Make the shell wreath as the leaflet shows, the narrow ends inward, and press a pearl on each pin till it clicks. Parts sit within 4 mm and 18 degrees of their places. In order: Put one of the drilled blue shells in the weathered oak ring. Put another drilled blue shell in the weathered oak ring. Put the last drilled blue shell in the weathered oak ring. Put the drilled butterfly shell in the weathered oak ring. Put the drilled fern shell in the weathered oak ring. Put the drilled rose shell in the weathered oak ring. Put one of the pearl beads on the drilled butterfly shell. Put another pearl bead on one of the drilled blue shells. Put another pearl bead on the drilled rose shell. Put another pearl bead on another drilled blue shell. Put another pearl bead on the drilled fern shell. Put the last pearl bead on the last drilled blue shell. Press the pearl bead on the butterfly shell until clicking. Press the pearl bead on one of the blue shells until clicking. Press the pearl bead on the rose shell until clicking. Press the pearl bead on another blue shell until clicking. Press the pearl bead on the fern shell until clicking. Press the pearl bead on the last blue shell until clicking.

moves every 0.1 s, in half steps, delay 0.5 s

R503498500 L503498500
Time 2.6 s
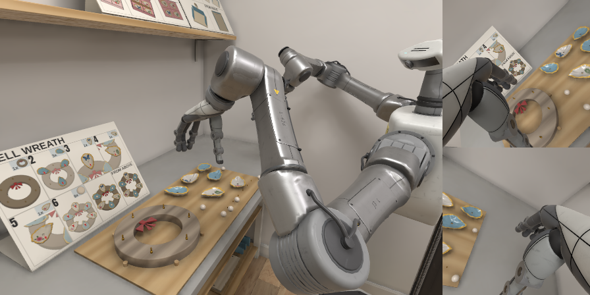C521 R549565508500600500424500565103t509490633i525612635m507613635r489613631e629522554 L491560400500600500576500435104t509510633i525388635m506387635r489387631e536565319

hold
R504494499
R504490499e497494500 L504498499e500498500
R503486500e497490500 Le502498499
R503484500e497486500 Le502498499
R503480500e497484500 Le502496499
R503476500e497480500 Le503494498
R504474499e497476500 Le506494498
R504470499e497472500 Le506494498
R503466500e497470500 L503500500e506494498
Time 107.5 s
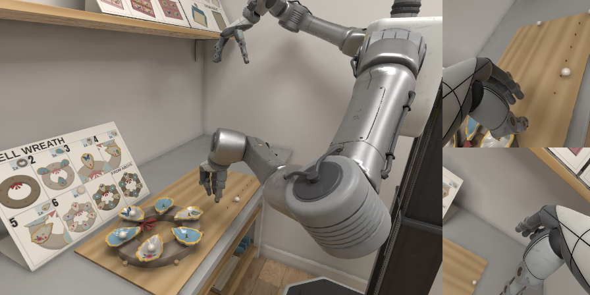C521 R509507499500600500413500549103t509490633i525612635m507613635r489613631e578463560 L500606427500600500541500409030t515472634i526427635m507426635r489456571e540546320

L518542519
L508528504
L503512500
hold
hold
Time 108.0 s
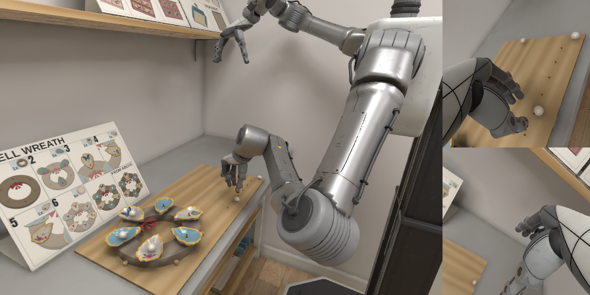C521 R509507499500600500413500549103t509490633i525612635m507613635r489613631e578463559 L516610448500600500543500410030t515472634i526427635m507426635r489456571e543569338

L504500502
L507514503
L508528501
L506530501
L506526501
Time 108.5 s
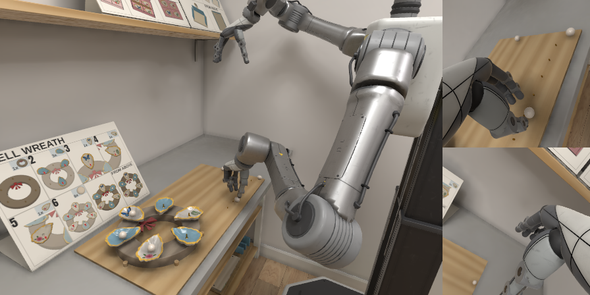C521 R509507499500600500413500549103t509490633i525612635m507613635r489613631e578463559 L517616449500600500543500410030t515472634i526427635m507426635r489456571e547573341

L503516500
L503506500
hold
hold
hold
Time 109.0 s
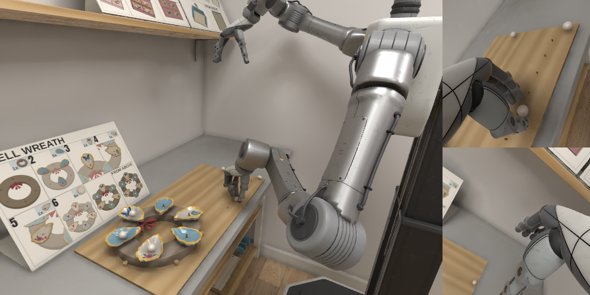C521 R509507499500600500413500549103t509490633i525612635m507613635r489613631e578463559 L518622449500600500543500410030t515472634i526427635m507426635r489456571e549574341

Lt500497500i500504500m500504500
Lt501496500i500505500m500505500
Lt501496500i500505500m500505500
Lt501496500i500505500m500505500
Lt501497500i500505500m500505500
Lt501496500i500506500m500505500
Lt501496500i500506500m500505500
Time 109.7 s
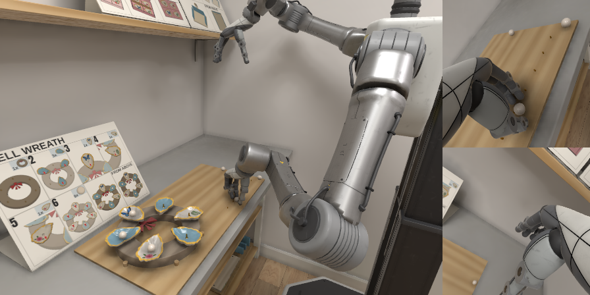C521 R509507499500600500413500549103t509490633i525612635m507613635r489613631e578463559 L518623449500600500543500410028t515472634i526427635m507427635r489456571e550575341

Lt500501500i499506500m500501500
Lt500496499i499502499m499503499
Lt501489497i498503498m499505497r500500497
Lt501488497i499502498
Lt501489497i499504498r500500497
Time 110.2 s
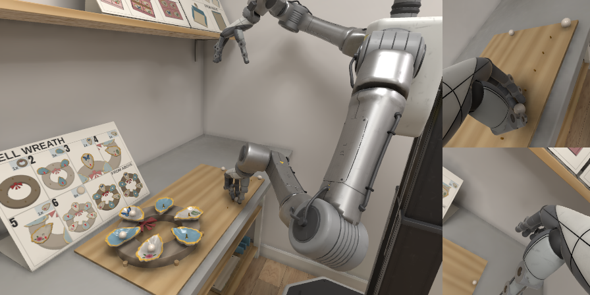C521 R509507499500600500413500549103t509490633i525612635m507613635r489613631e578463559 L518623449500600500543500410015t516466634i526436636m507435636r489456571e550575341

L501486502t501490497i499506498m500505498r500500497
L501460502t500490497r500500497
L499438496t500490497r500500497
L494426485500498500500t500490497r500499497
L480436465500494500500t500489497m500506498r500499497
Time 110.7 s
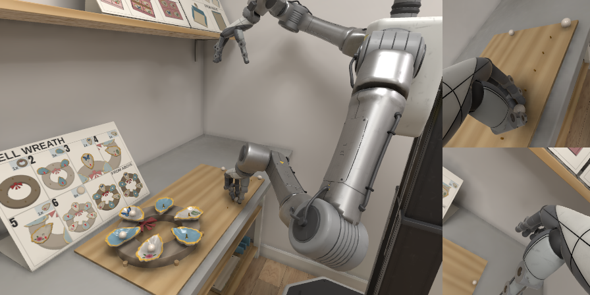C521 R509507499500600500413500549103t509490633i525612635m507613635r489613631e578463559 L518623449500600500543500410012t516465634i525437635m506437635r489456569e550575341

L462458444500490500500t500487496i499507498r500499497
L452478426500488500500t500486496m500507497
L448490417500486500500t500490498i499505499m500505498r500499498
L447494415500486500500t500490497
L446494418498486501500t500488496i499506498m499506497r500498499
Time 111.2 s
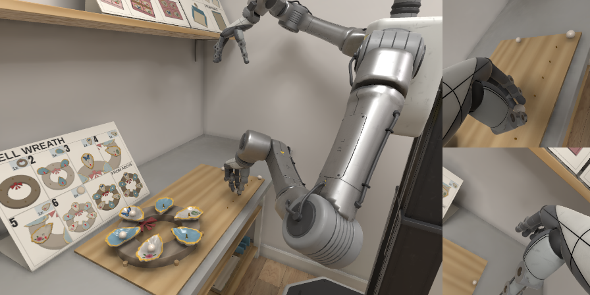C521 R509507499500600500413500549103t509490633i525612635m507613635r489613631e578463559 L517612448500600500543500410011t516465634i525438635m507436635r489456564e546571339

L447494420498486501500t500486496m499507497
L446494418498484501500t500486496i499507497
L446492418500486500500t500486496
L446492418500486500500t500486496
L446494418498486501500t500487496m500508497
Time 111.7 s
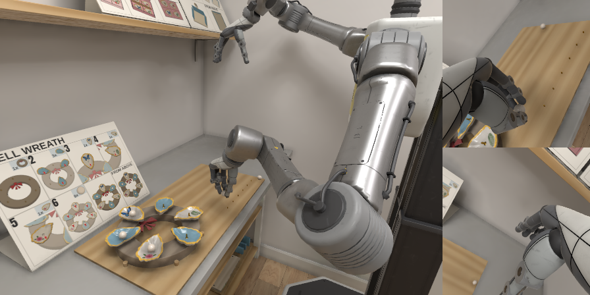C521 R509507498500600500413500549103t509490633i525612635m507613635r489613631e578463559 L504606428500600501553500415011t516465634i526438636m507436636r489454561e547557323

L449494419498486501500t500487496i498505499
L458500432498488501500t499487496
L473512455498492501500t499487495
L485516476498494501500t499487496i499505498
L496510491t499489497m500507497
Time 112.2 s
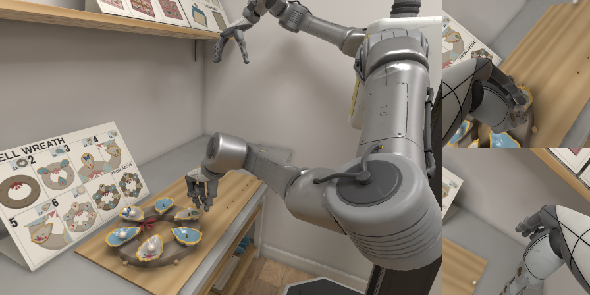C521 R509507499500600500413500549103t509490633i525612635m507613635r489613631e578463560 L489604405501600501564500423010t516464634i526440635m506436635r489453560e550541311

L500504497t498492497i499503498m500506497
Lt498491497
Lt498491497i499503499
Lt498491498
Lt498491498
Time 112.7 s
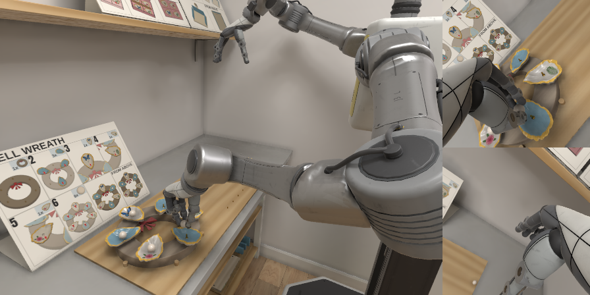C521 R509507499500600500413500549103t509490633i525612635m507613635r489613631e578463560 L479606390500600500571500430010t516464634i525439636m506436636r489453560e552533307

Lt498491498
Lt498490497
L504496502t498490497
Lt498490497
Lt498491497
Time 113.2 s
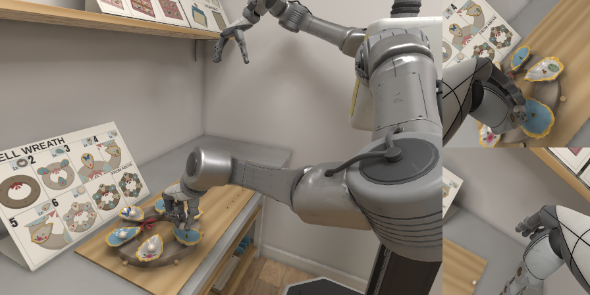C521 R509507499500600500413500549103t509490633i525612635m507613635r489613631e578463560 L478607389500600500571500430011t516465634i525439635m507437635r489453560e552534307

Lt498491497
Lt497491497
L504500502t497491497
L510510503t497491497
L513522505t497491497
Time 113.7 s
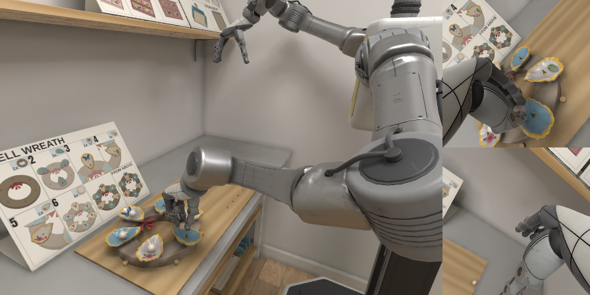C521 R509507499500600500413500549103t509490633i525612635m507613635r489613631e578463560 L478607390500600500571500430010t516464634i525439635m507436635r489453560e552534307

L513524505t497491498
L510520503t497491498
L503514500t497491497i500503499
L503512500t497490497
Lt497491497
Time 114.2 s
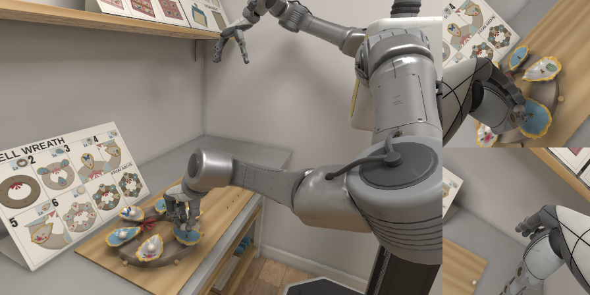C521 R509507499500600500413500549103t509490633i525612635m507613635r489613631e578463560 L479609390500600500571500430011t516464634i525439635m507437635r489453560e553535307

L503500500t496491497
Lt496491497i499502499
Lt496491497
Lt497493498m500504498
Lt499498500i500501500m500501500
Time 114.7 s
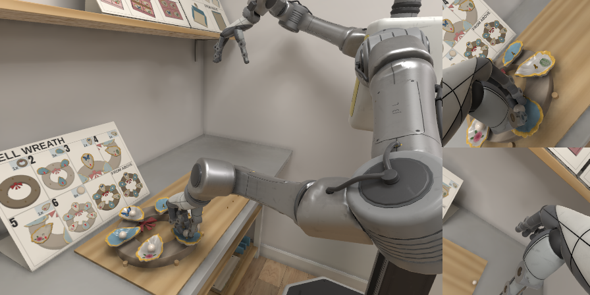C521 R509507499500600500413500549103t509490633i525612635m507613635r489613631e578463560 L481614390500600500571500430010t516464634i526439635m507436635r489453560e554540309

Lt500501500i501500500m500499500
Li500499500
Lt500501500
Li500498500m500499500
Lt500503500i500496500m500497500
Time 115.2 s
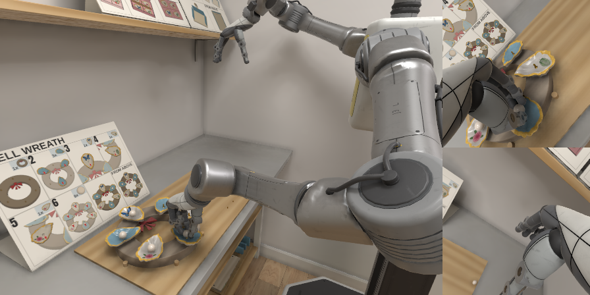C521 R509507499500600500413500549103t509490633i525612635m507613635r489613631e578463560 L480614390500600500571500430011t516464634i526439635m507436635r489453560e554540309

Lt499506499i500490500m500492499r500502503
Lt499507500i501486500m500492500r500503507
Lt499504500i500487500r500503507
Li500489501m500498500r500501506
Li499491502r500500504
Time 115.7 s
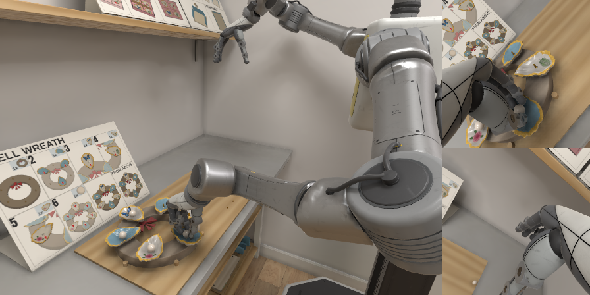C521 R509507499500600500413500549103t509490633i525612635m507613635r489613631e578463560 L480614390500600500571500430015t516467634i526438635m507434636r489453560e554540309

Li500492502r500500503
hold
L502494503t500500501i501496501
L502472503t500496499i501499500m500502499
L505450511501502502500t501491498i500504500m500504499r500500497
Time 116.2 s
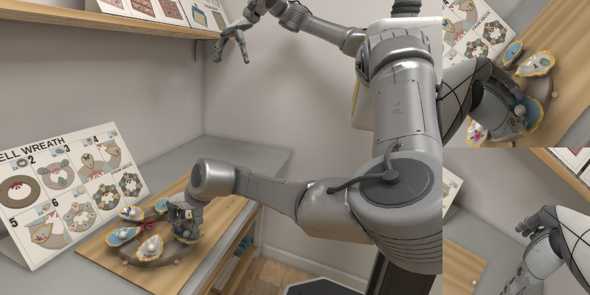C521 R509507499500600500413500549103t509490633i525612635m507613635r489613631e578463560 L480614390500600500571500430029t515472634i525427634m507426635r489456569e554540309

L512450541501508502500t500501500i500503500m500500501r500500501
L518464573500514500500m500498501
L522482592499516498500
L524494601500518500500m500499500
L522500602500518500500
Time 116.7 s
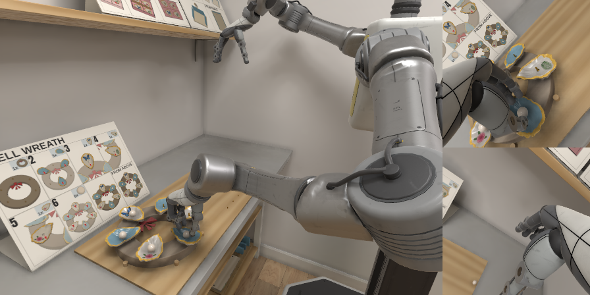C521 R509507499500600500413500549103t509490633i525612635m507613635r489613631e578463560 L480610391500600500571500430028t515470634i525424635m507427635r489456571e554538308

L523500604500518500500
L525500603502518499500
L525500603502518499500
L525500603501518502500
L525500603501520502500
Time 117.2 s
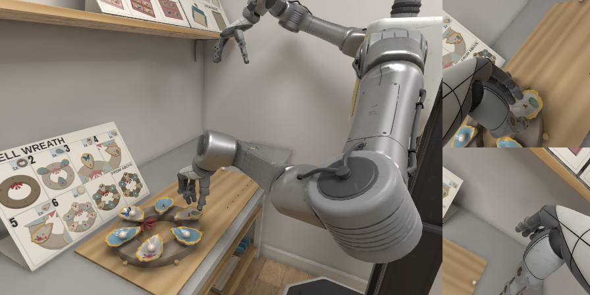C521 R509507499500600500413500549103t509490633i525612635m507613635r489613631e578463560 L485604413499600500561500421029t515472634i525427635m507426635r489456572e545542315

L525502603502520499500
L525500603502518499500
L524500601500518500500
L523500604501518502500
L525500603501518502500
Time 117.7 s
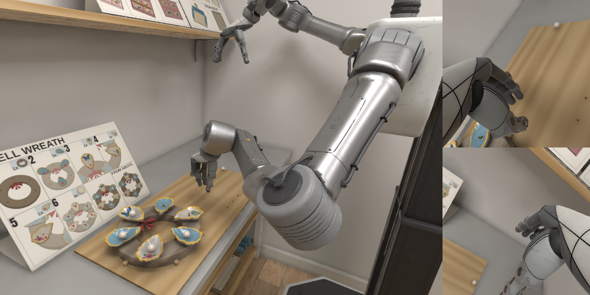C521 R509507499500600500413500549103t509490633i525612635m507613635r489613631e578463559 L491605441499600499546500411029t515472634i525427635m507426635r489456572e533556333

L525500603502518499500
L525500603502518499500
L525500603501518502500
L524500601501518502500
L524502601503518500500
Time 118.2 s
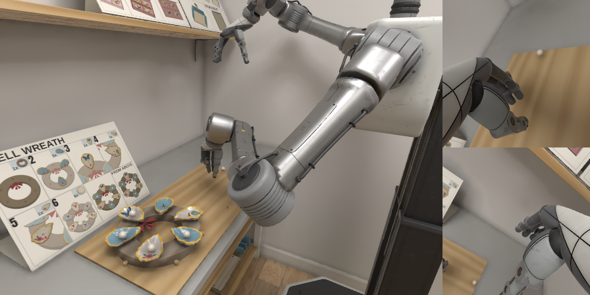C521 R509507499500600500413500549103t509490633i525612635m507613635r489613631e578463559 L496606469500600499530500405029t515472634i525427635m507426635r489456572e522564357

L523510597503516500500
L520522586500514500500
L515534556500510500500
L508538524503506500500
L502528503
